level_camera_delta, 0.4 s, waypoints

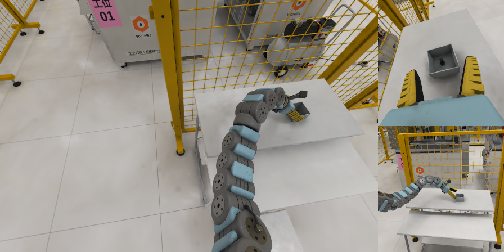R 492 631 441, 79 59 17, 21 0 -98, 92. Camera 1428, 0 88 48, 100 0 0

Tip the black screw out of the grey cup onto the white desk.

R517524499500500500500
